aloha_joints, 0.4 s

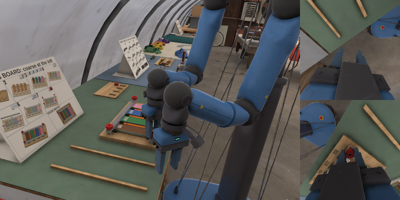R joints -40 18 87 0 -106 -69, 436 81 64, 0 0 -100, 95 32 0, 28. L joints 14 9 106 0 -113 -92, 468 315 95, 2 0 -100, -98 -22 -2, 42. Torso joints 709. Base. Camera 713 822 530, -30 -87 -38, -95 29 9
[0.250, 0.154, 1.845, 0.000, -1.981, -1.602, 0.45, -0.694, 0.316, 1.523, 0.002, -1.841, -1.198, 0.30, 0.709, 0.000, 0.000, 0.000]

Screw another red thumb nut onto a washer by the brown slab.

[0.250, 0.153, 1.845, 0.000, -1.981, -1.602, 0.45, -0.694, 0.314, 1.524, 0.002, -1.839, -0.329, 0.22, 0.709, 0.000, 0.000, 0.000]
